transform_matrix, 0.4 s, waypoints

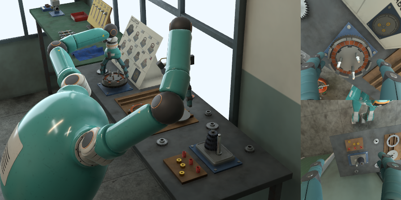R 397 -187 360, 0 0 -100, 0 100 0, 126, tips 0 -75 146, 12 74 147, -12 74 147. L 358 632 83, 0 -3 -100, 72 -70 2, 126, tips 0 73 145, 12 -72 147, -12 -72 146. Base. Camera -108 -1412 1070, 27 83 -49, 94 -33 -4
right matrix: -1.000 0.001 -0.001 0.397 0.001 1.000 0.001 -0.187 0.001 0.001 -1.000 0.360; gripper: 0.126; thumb: 0.000 -0.075 0.146; index: 0.012 0.074 0.147; middle: -0.012 0.074 0.147
left matrix: 0.695 0.719 0.003 0.358 0.718 -0.695 -0.025 0.632 -0.016 0.019 -1.000 0.083; gripper: 0.126; thumb: 0.000 0.073 0.145; index: 0.012 -0.072 0.147; middle: -0.012 -0.072 0.146
base: 0.000 0.000 0.000

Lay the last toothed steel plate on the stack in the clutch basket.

right matrix: -1.000 0.000 -0.001 0.397 0.000 1.000 0.001 -0.187 0.001 0.001 -1.000 0.360
left matrix: 0.695 0.719 0.003 0.360 0.718 -0.695 -0.025 0.610 -0.016 0.020 -1.000 0.124; gripper: 0.117; thumb: 0.000 0.067 0.147; index: 0.012 -0.067 0.147; middle: -0.012 -0.065 0.147
